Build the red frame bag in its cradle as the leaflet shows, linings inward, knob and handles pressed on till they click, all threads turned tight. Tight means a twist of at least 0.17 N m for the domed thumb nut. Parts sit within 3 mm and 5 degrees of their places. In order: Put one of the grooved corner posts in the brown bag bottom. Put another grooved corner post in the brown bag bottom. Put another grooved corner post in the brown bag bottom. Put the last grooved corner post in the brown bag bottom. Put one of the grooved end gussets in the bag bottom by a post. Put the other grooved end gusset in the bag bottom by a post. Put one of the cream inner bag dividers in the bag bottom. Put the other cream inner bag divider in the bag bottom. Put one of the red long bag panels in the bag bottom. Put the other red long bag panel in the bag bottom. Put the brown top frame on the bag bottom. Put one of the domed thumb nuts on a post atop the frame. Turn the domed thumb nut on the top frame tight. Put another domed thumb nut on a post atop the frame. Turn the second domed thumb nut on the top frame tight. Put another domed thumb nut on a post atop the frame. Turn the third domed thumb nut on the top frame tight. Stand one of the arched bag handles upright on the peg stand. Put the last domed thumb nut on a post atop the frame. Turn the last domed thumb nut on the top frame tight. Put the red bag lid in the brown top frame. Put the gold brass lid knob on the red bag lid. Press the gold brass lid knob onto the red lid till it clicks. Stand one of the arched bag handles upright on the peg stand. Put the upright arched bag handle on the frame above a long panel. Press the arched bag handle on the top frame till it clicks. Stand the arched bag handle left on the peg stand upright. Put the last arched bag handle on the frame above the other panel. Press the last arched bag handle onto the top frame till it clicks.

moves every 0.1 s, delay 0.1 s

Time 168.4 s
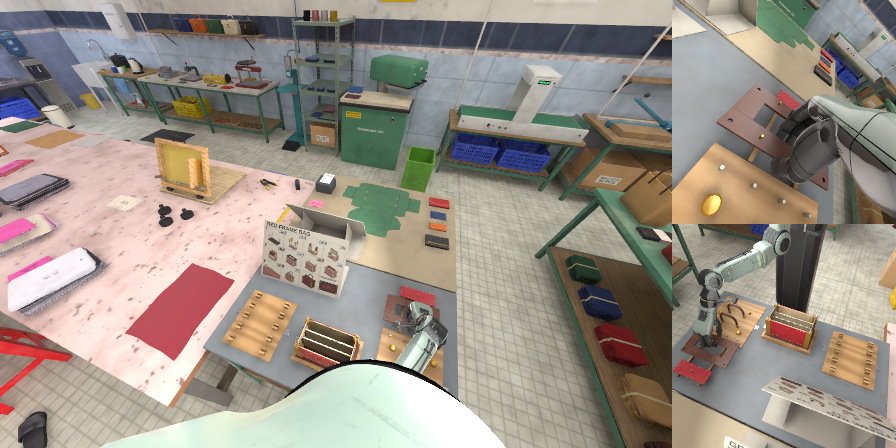C546 R571736339498600494535506594031t519532648i531581650m508582650r487550571e508670247 E523546

R446474511501500500500
R445476511t503524493r500501498
R445476511
R446477511501500501500
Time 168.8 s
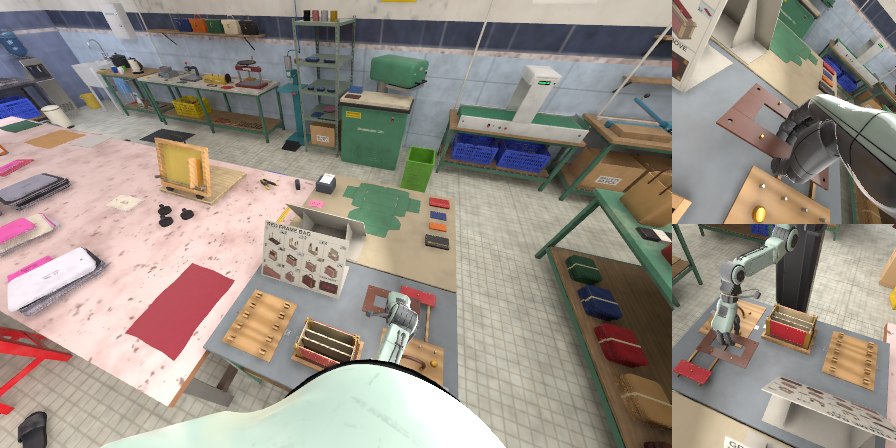C546 R547724344499600495535505594031t519532648i531581650m508582650r487550568e502670240 E523546

R445477511
R444477511
R446477511501500501500
R452479510
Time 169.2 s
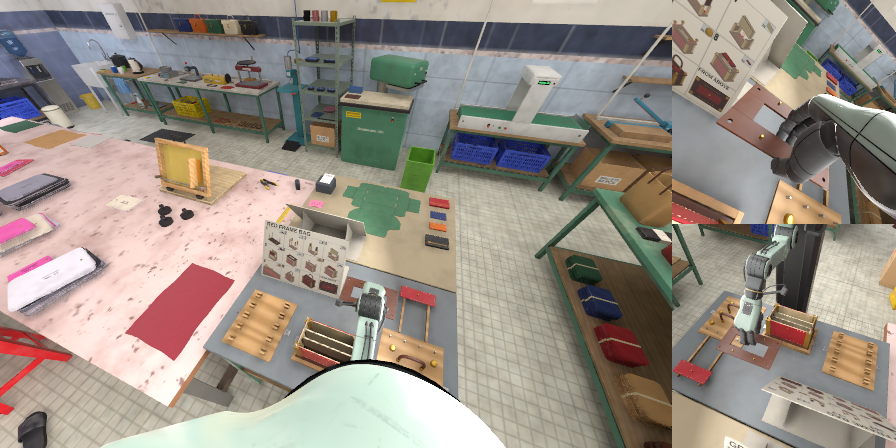C546 R523714349499600496535504593031t519532648i531581650m508582650r487551567e503670238 E523546

R460483509
R472488506
R483492504
R493496502501499500500
